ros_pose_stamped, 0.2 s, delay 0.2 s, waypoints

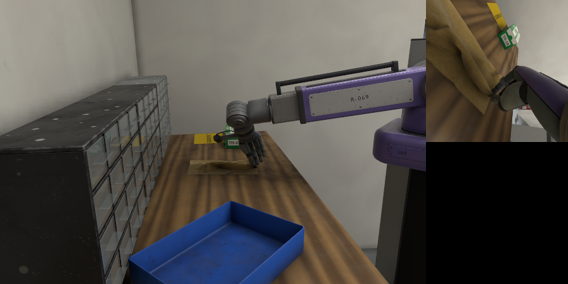R 210 -478 32, -22 26 -94, -77 -64 0, 0, tips 17 47 121, 21 62 122, 4 50 124, -12 49 119, -28 52 106. Camera 1093 163 423, -70 -66 -28, -68 73 -3
pose: {position: {x: 0.2102, y: -0.4785, z: 0.0324}, orientation: {x: -0.891, y: 0.420, z: 0.157, w: 0.073}}
gripper: {position: 0.0000}
thumb: {thumb_x: 0.0170, thumb_y: 0.0468, thumb_z: 0.1209}
index: {index_x: 0.0213, index_y: 0.0616, index_z: 0.1223}
middle: {middle_x: 0.0038, middle_y: 0.0496, middle_z: 0.1243}
ring: {ring_x: -0.0124, ring_y: 0.0492, ring_z: 0.1194}
little: {little_x: -0.0278, little_y: 0.0521, little_z: 0.1063}

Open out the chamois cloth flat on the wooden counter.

pose: {position: {x: 0.2108, y: -0.4782, z: 0.0212}, orientation: {x: -0.891, y: 0.420, z: 0.157, w: 0.073}}
gripper: {position: 0.0009}
thumb: {thumb_x: 0.0157, thumb_y: 0.0517, thumb_z: 0.1191}
index: {index_x: 0.0212, index_y: 0.0608, index_z: 0.1223}
middle: {middle_x: 0.0043, middle_y: 0.0459, middle_z: 0.1222}
ring: {ring_x: -0.0124, ring_y: 0.0498, ring_z: 0.1195}
little: {little_x: -0.0278, little_y: 0.0522, little_z: 0.1063}
